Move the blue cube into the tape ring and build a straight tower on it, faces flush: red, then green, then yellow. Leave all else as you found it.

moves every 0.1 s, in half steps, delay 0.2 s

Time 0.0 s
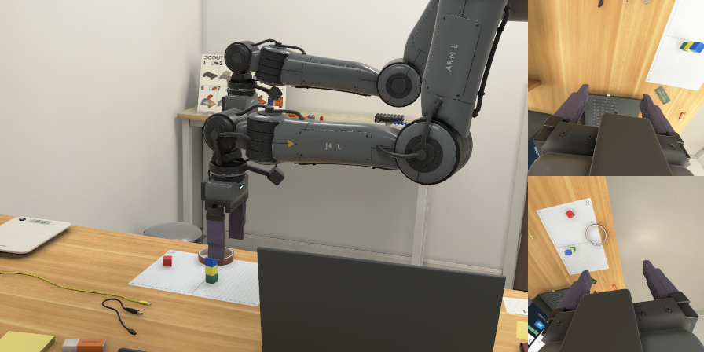C515 R488590636500600500530500595094e575545613 L486612534500600500530500595094e565552490

hold
B503501500
B512504500
B525509500
B537513500
B545516500
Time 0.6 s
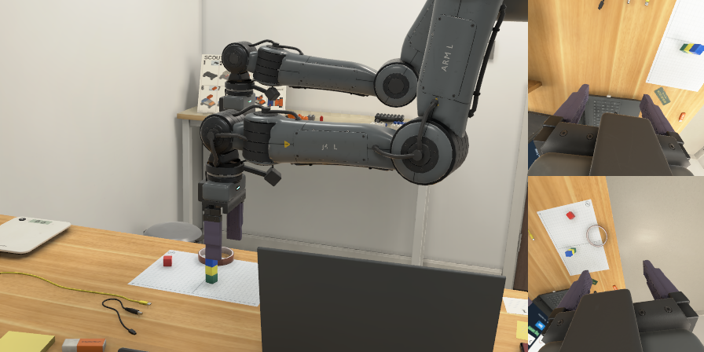C515 R485591636500600500530500595094e573545613 L483613534500600500530500595094e563552490

B552518501
B556519501
B558519500
B556519500
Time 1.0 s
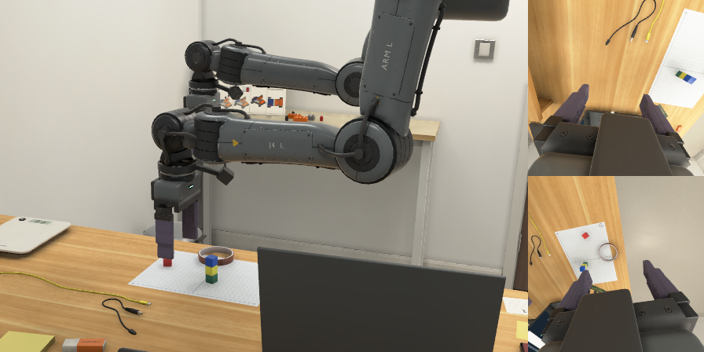C515 R458590635500600500530500595094e545545612 L457612533500600500530500595094e535552489

B553518500
B546516500
B538513500
B527509500
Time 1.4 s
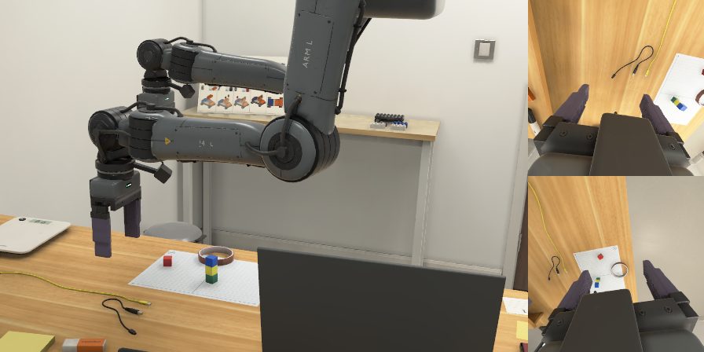C515 R436590634500600500530500595094e526545611 L434612533500600500530500595094e515552488

B515505500
hold
hold
hold
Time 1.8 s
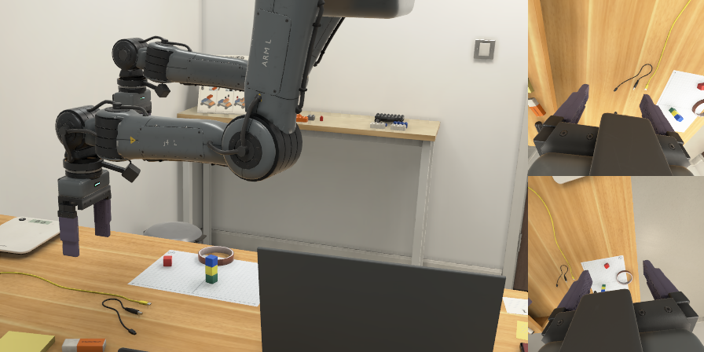C515 R424590634500600500530500595094e512544611 L423612533500600500530500595094e502552488

hold
hold
hold
hold
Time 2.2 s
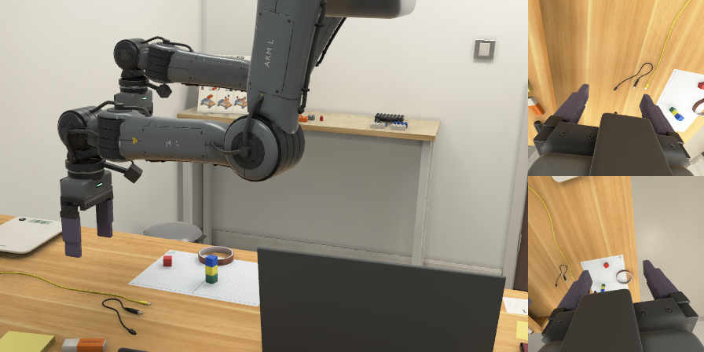C515 R425590634500600500530500595094e512545611 L423612533500600500530500595094e502552488

R510504490500502500460
R522510480500504500460
R539518465500506500460
R551524455500506500500
R560532443500506500500
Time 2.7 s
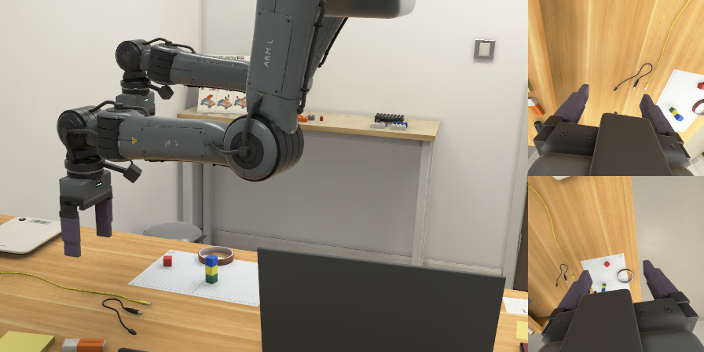C515 R428591632500600500531500595094e515546610 L423612533500600500530500595094e502552488

R569538437500508500460
R570540436500508500472
R569542437499508498500
R567544439499508498500
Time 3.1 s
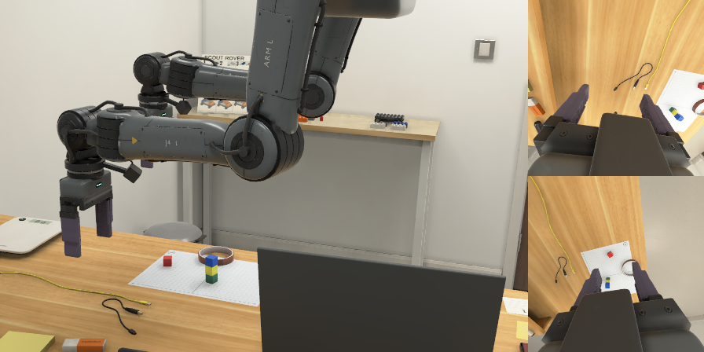C515 R441598620500600500537500593050e530551606 L423612533500600500530500595094e502552488

R567546439500508500500
R565552440500508500500
R563556444500508500500
R558558447498508501500
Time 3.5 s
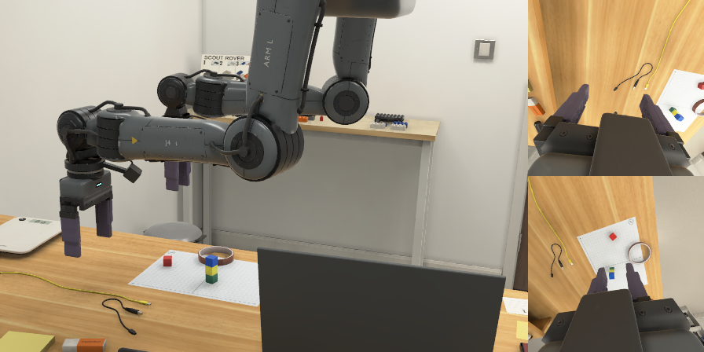C515 R456608606500600500542500591036e546553603 L423612533500600500530500595094e502552488

R553562451498506501500
R545564459500506500500
R533560470500508500500
R521554481500506500500
